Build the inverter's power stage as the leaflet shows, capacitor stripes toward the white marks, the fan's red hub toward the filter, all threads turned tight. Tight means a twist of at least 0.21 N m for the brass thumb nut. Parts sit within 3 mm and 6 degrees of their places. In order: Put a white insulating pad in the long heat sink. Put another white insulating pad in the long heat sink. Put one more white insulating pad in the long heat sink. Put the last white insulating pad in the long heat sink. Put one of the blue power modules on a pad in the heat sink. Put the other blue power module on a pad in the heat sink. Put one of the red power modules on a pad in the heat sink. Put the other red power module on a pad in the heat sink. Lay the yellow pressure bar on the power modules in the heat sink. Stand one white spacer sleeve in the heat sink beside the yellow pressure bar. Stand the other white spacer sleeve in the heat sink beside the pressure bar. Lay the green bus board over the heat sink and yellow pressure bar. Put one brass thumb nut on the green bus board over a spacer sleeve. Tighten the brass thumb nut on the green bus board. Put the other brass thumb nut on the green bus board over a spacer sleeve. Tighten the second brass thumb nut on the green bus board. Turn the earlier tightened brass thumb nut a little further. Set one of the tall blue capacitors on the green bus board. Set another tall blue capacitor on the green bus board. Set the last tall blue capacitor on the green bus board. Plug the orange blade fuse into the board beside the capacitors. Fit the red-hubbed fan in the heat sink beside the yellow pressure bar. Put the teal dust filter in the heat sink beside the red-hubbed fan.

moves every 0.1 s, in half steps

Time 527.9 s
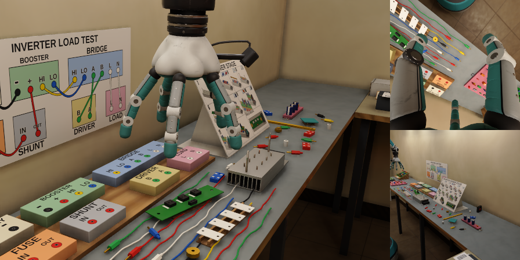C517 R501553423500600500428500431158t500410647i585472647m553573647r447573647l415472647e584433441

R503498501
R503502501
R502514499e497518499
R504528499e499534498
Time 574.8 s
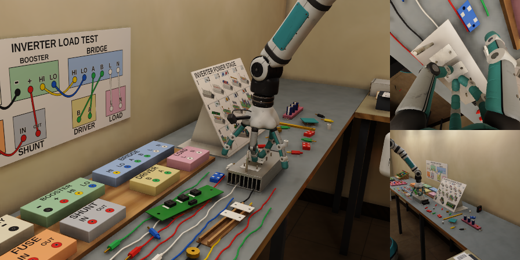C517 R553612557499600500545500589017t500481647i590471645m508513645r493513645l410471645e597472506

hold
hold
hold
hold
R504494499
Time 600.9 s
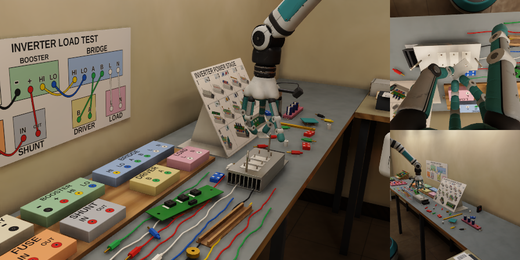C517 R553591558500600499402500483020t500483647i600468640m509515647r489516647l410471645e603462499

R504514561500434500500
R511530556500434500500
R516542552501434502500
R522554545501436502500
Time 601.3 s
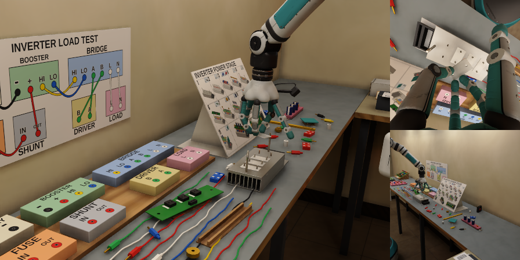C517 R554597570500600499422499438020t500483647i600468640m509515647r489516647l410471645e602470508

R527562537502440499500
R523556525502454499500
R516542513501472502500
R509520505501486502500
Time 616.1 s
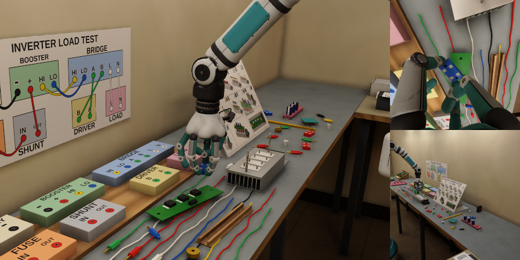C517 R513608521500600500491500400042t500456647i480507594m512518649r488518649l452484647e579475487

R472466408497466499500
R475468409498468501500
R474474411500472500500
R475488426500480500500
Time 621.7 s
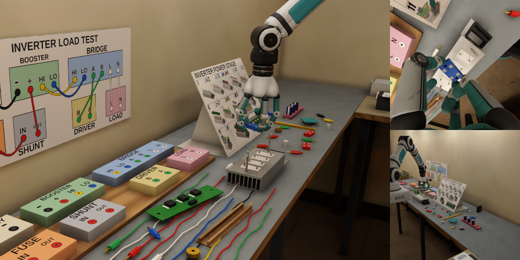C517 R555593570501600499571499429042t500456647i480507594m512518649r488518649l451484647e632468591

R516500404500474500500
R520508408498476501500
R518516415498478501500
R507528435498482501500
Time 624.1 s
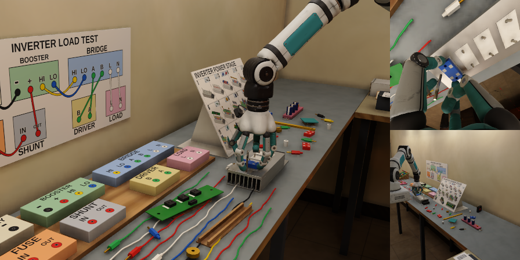C517 R550612546504600498589496454042t500456647i480507594m512518649r488518649l451484647e623487578

R503506501
hold
hold
Rt500491500m502502500r497501500
Rr496501500
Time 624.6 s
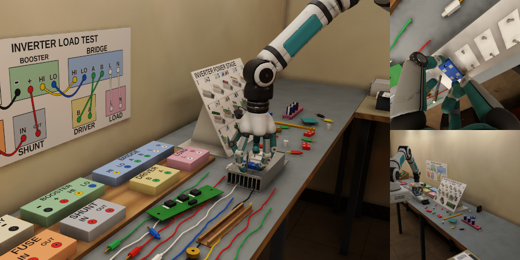C517 R550613546504600498589495454046t500452647i480507594m513519649r487519649l451484647e623488578

Rt500489501m503502500r495500500
Rt500493500m502502500r496501500
Rt500498500m502502500r499503500
Rm501502500
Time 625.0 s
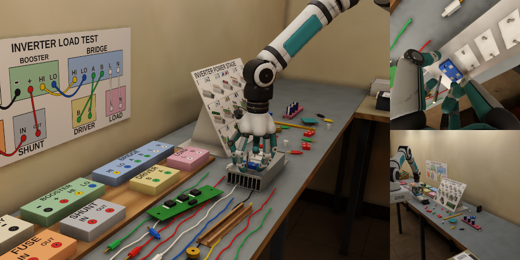C517 R550613546504600498589496454056t500444647i480507594m516521649r484520649l451484647e623488578

Rr501502499
Rm500500499r501500499
hold
Rr501499499
Rm499499499
Rm499499499r501499499
R504494500m499499499
R511482500
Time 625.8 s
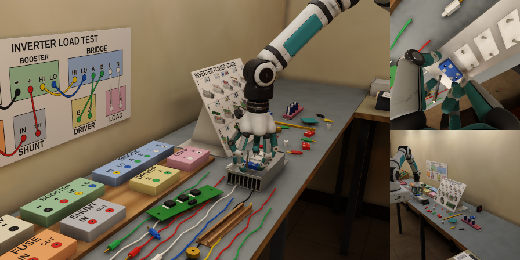C517 R551613546504600498589496454054t500445647i480507594m515520647r486520647l451484647e623487578

R520468503
R546460512
R570458524
R583462541
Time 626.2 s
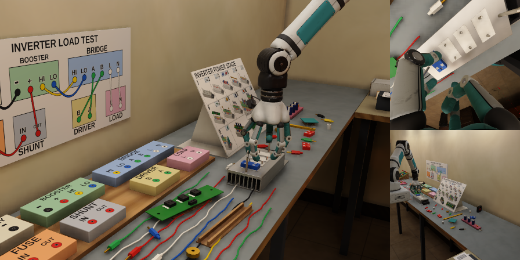C517 R561605550504600498589496454054t500445647i480507594m515520647r486520647l451484647e629476580

R586468554499500498500
R583474564
R577478571500502500500
R573482577500506500500
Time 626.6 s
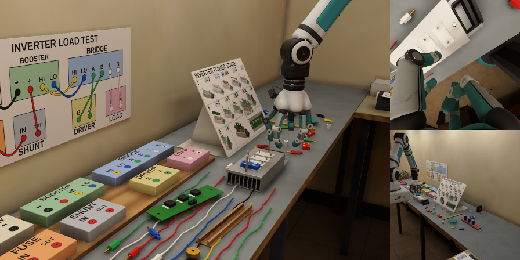C517 R578600564503600497588496453054t500445647i480507594m515520647r486520647l451484647e639462587

R571484582502510499500
R568486585502512499500
R564488587502512499500
R558490589500512500500
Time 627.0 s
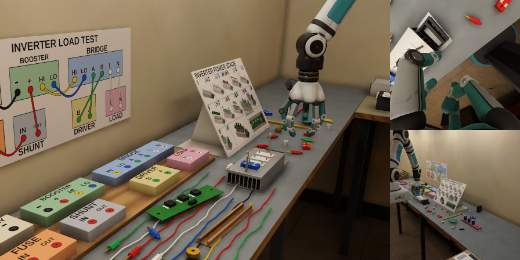C517 R592597583503600498584496445054t500445647i480507594m515520647r486520647l451484647e648453596

R555490592500512500500
R553490595502514499500
R549492597502514499500
R544494596502516499500
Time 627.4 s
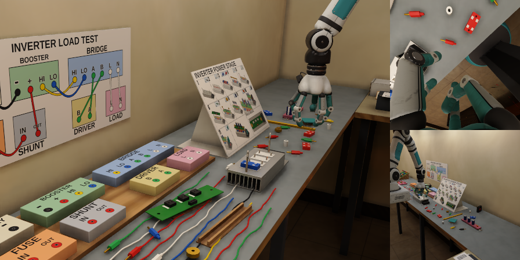C517 R603596603503600497577496437054t500445647i480507594m515520647r486520647l451484647e656448605

R539494599503516501500
R536496602503516501500
R532496603502516499500
R526496606502516499500
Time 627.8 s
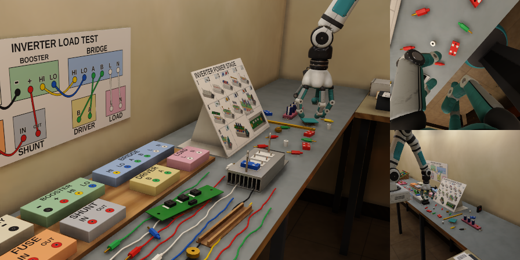C517 R610595625502600497569496428054t500445647i480507594m515520647r486520647l451484647e660446614

R520496606503516501500
R516496606503516501500
R512498607503518501500
R506500609502518499500
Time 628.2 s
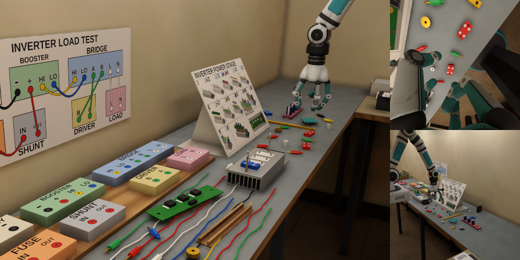C517 R612595648501600497559497419054t500445647i480507594m515520647r486520647l451484647e662447624

R502500609502516499500
R496500609504516500500
R493502608504516500500
R490504607502516499500
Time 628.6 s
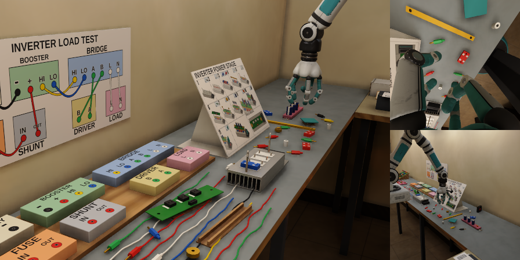C517 R611595672501600498549498413054t500445647i480507594m515520647r486520647l451484647e660450634

R488506606502514499500
R483510605503514501500
R480512602503514501500
R477514601503514501500
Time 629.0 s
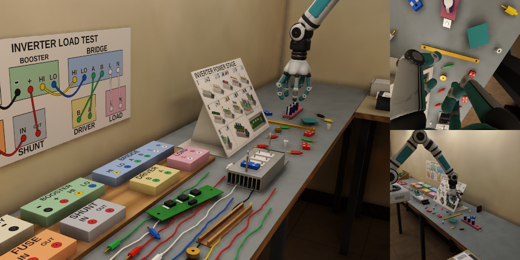C517 R607598694501600499539498408054t500445647i480507594m515520647r486520647l451484647e656458646

R477518599503512501500
R474524598503512501500
R469530596503510501500
R467538590503508501500
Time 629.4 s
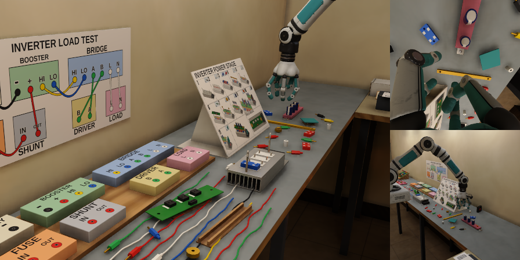C517 R600604716500600499531499405054t500445647i480507594m515520647r486520647l451484647e651470658

R466544584500506500500
R466552573
R468556560503500501500
R477548541
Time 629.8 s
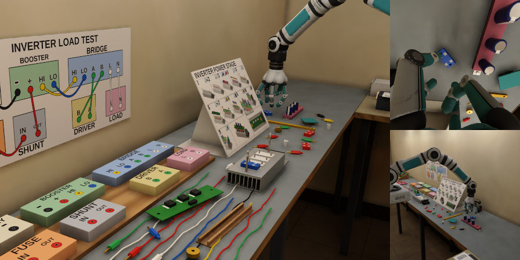C517 R593614729501600499529499404054t500445647i480507594m515520647r486520647l451484647e645489669

R486534525
R493518509
hold
hold
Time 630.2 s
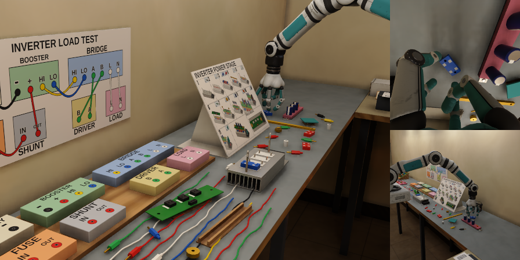C517 R591620733500600500530500404054t500445647i480507594m515520647r486520647l451484647e643495671

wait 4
R499498498
hold
R501498497
hold
hold
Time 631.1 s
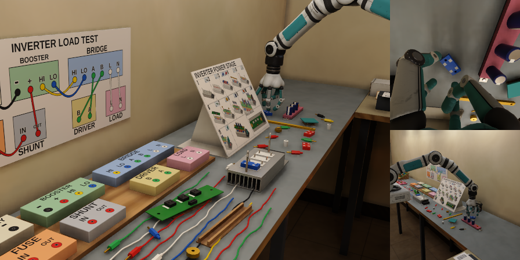C517 R591619733500600500530500404054t500445647i480507594m515520647r486520647l451484647e643495671

Ri503499513l478493500
Ri507497518l476492499
Ri509497519l476492497
Ri512496518l476492494
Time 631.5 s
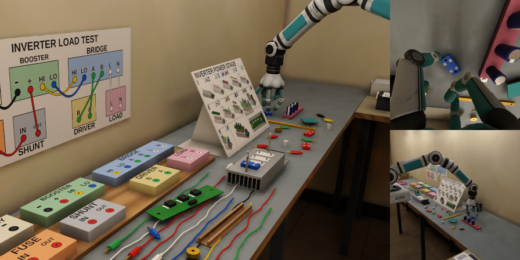C517 R591619733500600500530500404054t500445647i486505610m515520647r486520647l429477646e643495671

Ri513496518l477492492
Ri515495517l478493491
Ri517494515l484495492
Ri518494514l488496494
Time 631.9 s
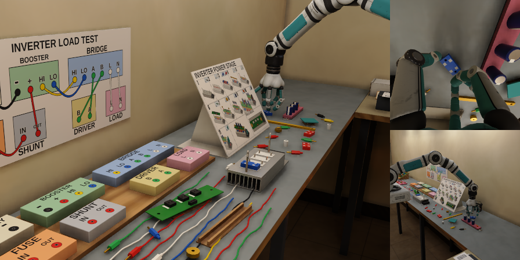C517 R591619733500600500530500404054t500445647i503499631m515520647r486520647l403468637e643495671

Ri519494512l491497496
Ri521493511l493498496
Ri522493509l493498496
Ri523493507l494498496
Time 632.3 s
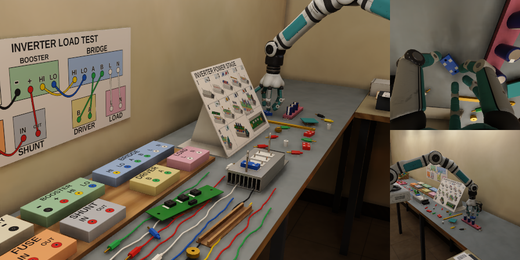C517 R591619733500600500530500404054t500445647i527491646m515520647r486520647l393465632e643495671

Ri508497501l497499498
Ri515495500l498500499
Ri524492501
Ri524492501
